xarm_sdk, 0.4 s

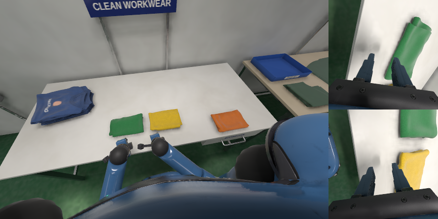R 366 -11 890, 49 8 -87, 86 14 50, 40. L 376 167 889, 52 8 -85, 84 14 53, 40. Base. Head -12 55. Camera 101 -13 1596, 56 -12 -82, -21 -98 0
right.set_servo_cartesian([366.1, -10.7, 889.8, 150.2, 0.0, 99.2])
right.set_gripper_position(359)
left.set_servo_cartesian([375.6, 166.8, 889.2, 148.1, 0.3, 99.0])
left.set_gripper_position(366)
base.move(0.0, 0.0, 0.0)
head.move(-12.1, 55.0)

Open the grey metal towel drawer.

right.set_servo_cartesian([366.2, -11.5, 889.7, 150.1, -0.1, 99.2])
left.set_servo_cartesian([375.7, 166.0, 889.4, 148.1, 0.2, 99.0])
base.move(-57.1, -65.9, -0.2)
